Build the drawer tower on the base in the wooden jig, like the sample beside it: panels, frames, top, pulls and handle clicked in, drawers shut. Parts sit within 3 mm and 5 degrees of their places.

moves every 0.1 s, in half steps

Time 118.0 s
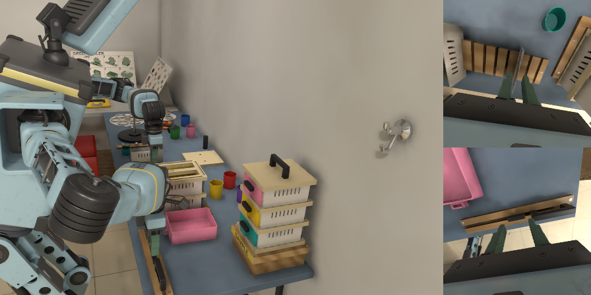C523 R463666458500600500535500406048e447588387 L443660579500600501535501406020e397606640

hold
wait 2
L500518500
L500536500e499510497
L500544500
L502540501
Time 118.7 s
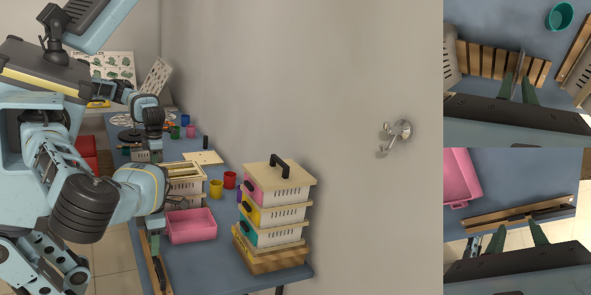C523 R463667458500600500535500406048e447588387 L443666579500600501535501406020e397608640

L500528500
hold
L500502500
L500500500500498500480
hold
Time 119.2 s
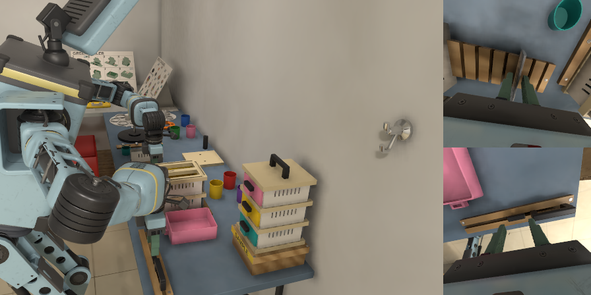C523 R463666458500600500535500406048e447588387 L443670579500600501535501406013e396610639

L500500500500500500500
hold
hold
hold
L500484500500504500500
L500462500500508500500
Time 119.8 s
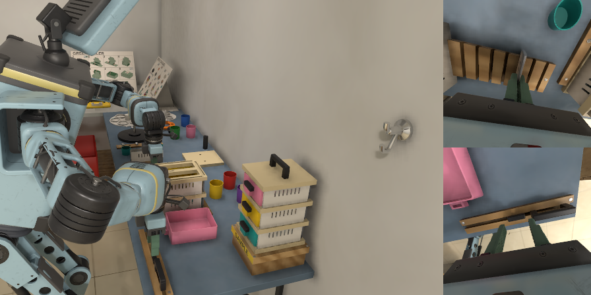C523 R463667458500600500535500406048e447588387 L443669579500600501534501406004e396610640

L500432500500514500500
L501408498500518500500
L508396495500520500500e521444502
L515398489500522500500
L525416480500522500500
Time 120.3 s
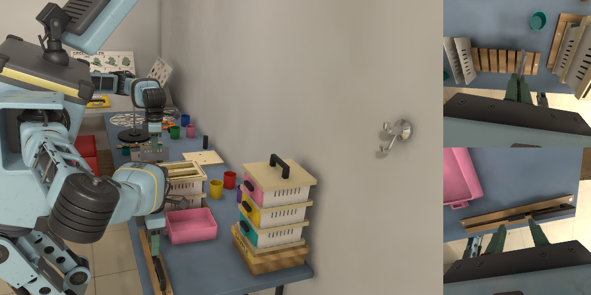C523 R463666458500600500535500406048e447588387 L444645578501600501518501402004e400598640

L529436475499520502500
L528458477499526502500
L527474480500532500500
L527484480500534500500
L528484479501536498500
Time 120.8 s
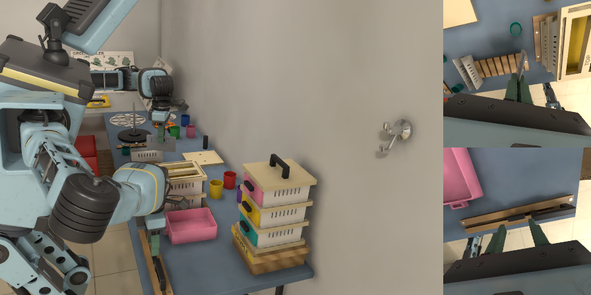C523 R463667458500600500535500406048e447588387 L452633572500600501491501400004e409592634

L532488474501538498500
L537490471500536500500
L540494468500536500500
L543496465500536500500
L546496464500536500500
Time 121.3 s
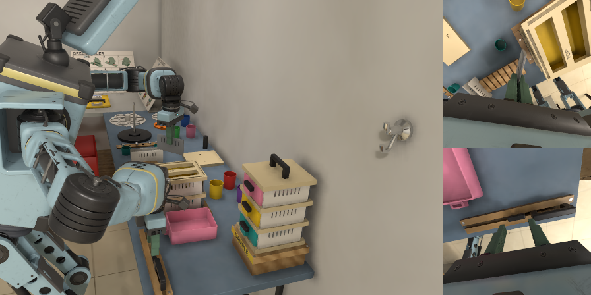C523 R463667458500600500535500406048e447588387 L462631563500600501458501409004e418590625

L546496464501538498500
L546498464501538498500
L546498464500536500500
L546496464498536499500
L546496464498536499500
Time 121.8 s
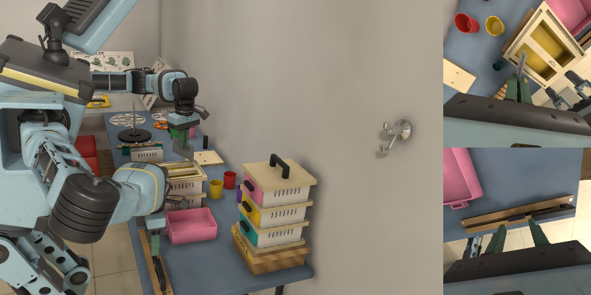C523 R463667458500600500535500406048e447588387 L475630554500600501429501430004e427589612

L546498464501538498500e526484450
L544498464501538498500
L544496464500536500500
L543498467500532500500
L530498477501524498500
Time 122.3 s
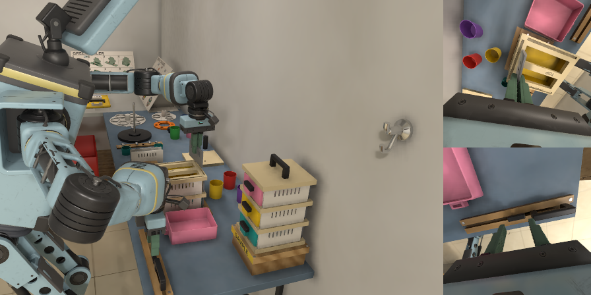C523 R463667458500600500535500406048e447588387 L487629544500600501410500457004e433586597

L518500486501516498500
L509500493500508500500
L503500497500504500500
hold
hold
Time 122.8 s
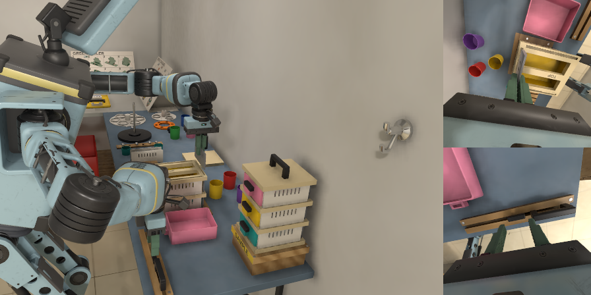C523 R463667458500600500535500406048e447588387 L490629542501600501406501465004e434585594

hold
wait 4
L500512500
L501526498
L501530498498500499500
L500526500
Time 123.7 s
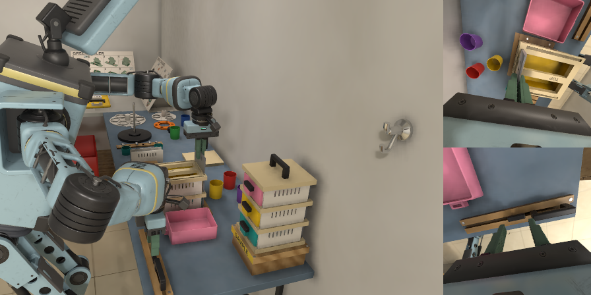C523 R463667458500600500535500406048e447588387 L490633542500600501406501465004e434588594

L499522502
L500520500
L501518498
hold
hold
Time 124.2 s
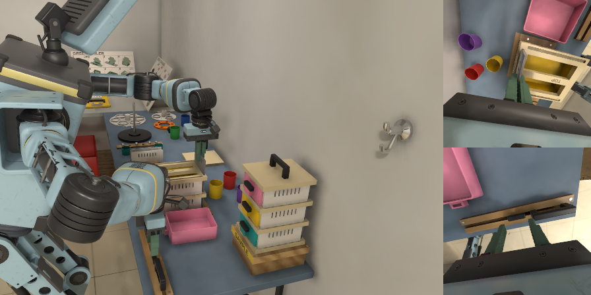C523 R463667458500600500535500406048e447588387 L490635542501600501406501465004e434589594

L500510500499500502516
L500502500
L501494498
hold
hold
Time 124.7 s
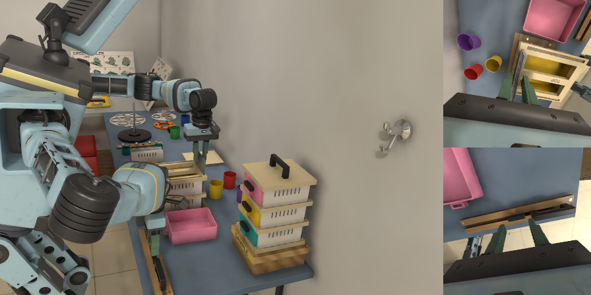C523 R463666458500600500535500406048e447588387 L490635542500600501406500465020e434589594

hold
L502500501
hold
L500496500
L500484500
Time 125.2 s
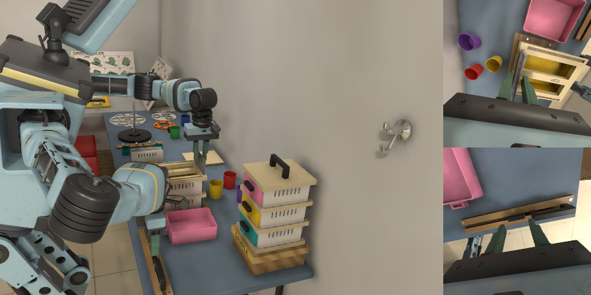C523 R463666458500600500535500406048e447588387 L490634542500600501406500465020e434589594

L499468502
L496456505500498500500
L491454512e496470516
L488470515500492500500
L485488516500486500500
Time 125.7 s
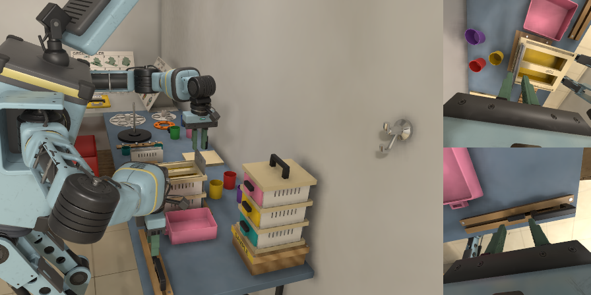C523 R463667458500600500535500406048e447588387 L488625544500600501408501461020e434583597

L474500529500480500500
L463504546500474500500
L451506560500468500500
L444508566500464500500
L444508566500462500500
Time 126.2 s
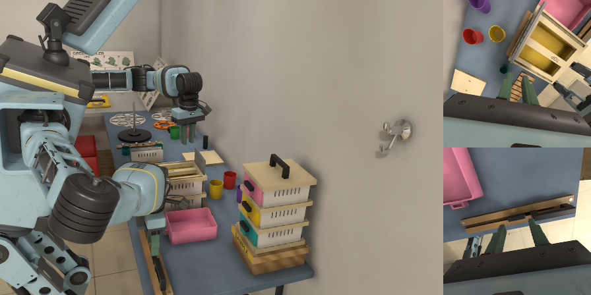C523 R463666458500600500535500406048e447588387 L476626558501600501423501436020e427586613

L444508566499464502500e453506572
L444506566499464502500
L444506566500464500500
L444508566499464502500
L444508566501462503500
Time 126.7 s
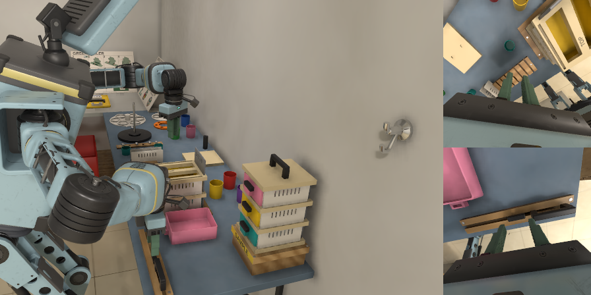C523 R463667458500600500535500406048e447588387 L460628577501600500449500414020e412589632

L444508566501462503500
L444506566500464500500e430500554
L444508566500464500500e425498550
L444508566500464500500e422500545
L448508563499464502500
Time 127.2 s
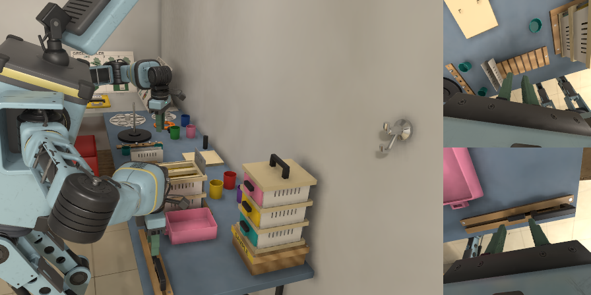C523 R463667458500600500535500406048e447588387 L445631595501600500482500402020e393589646

L452510558499464502500
L460510549500464500500
L466516538502464501500
L472518532502468501500
L475526531500472500500
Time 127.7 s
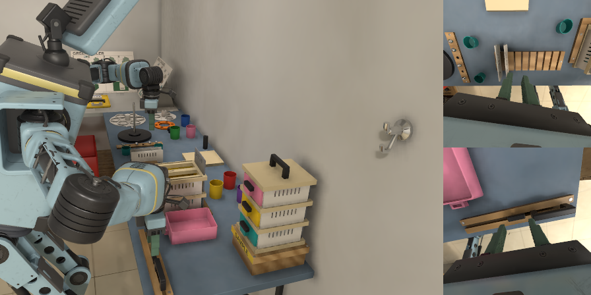C523 R463667458500600500535500406048e447588387 L435635606501600500514500401020e376590653

L471548536500476500500
L468572539500480500500
L473590530500482500500
L485592516500484500500e477522500
L495572507500488500500
